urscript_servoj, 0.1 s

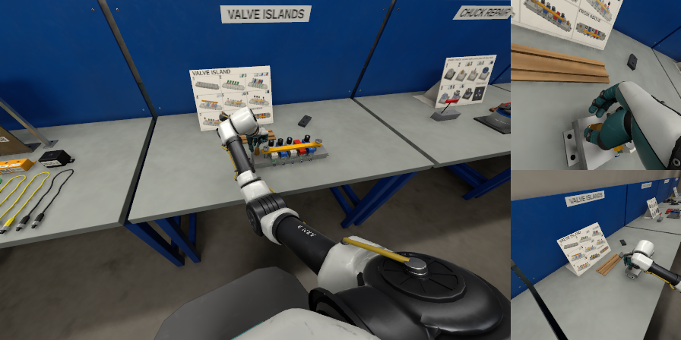R joints 47 -5 68 -32 -88 47, 636 -271 66, 0 0 -100, 64 -77 0, 26, tips 15 26 125, 23 66 126, 6 66 125, -10 40 66, -21 39 60. Torso joints 332. Base. Head -23 46. Camera 88 -34 571, 61 -27 -74, -39 -92 2
servoj([0.8246, -0.0789, 1.1801, -0.5563, -1.5326, 0.8142])
rq_move(187)
set_thumb([0.015, 0.026, 0.125])
set_index([0.023, 0.066, 0.126])
set_middle([0.006, 0.066, 0.125])
set_ring([-0.010, 0.040, 0.066])
set_little([-0.021, 0.039, 0.060])
set_torso([0.332])
set_base([0.000, 0.000, 0.0000])
set_head([-0.4016, 0.7949])

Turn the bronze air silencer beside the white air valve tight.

servoj([0.7810, -0.1095, 1.2592, -0.5874, -1.5645, 0.8040])
rq_move(202)
set_thumb([0.018, 0.030, 0.124])
set_middle([0.007, 0.066, 0.125])
set_base([0.000, 0.000, 0.0002])
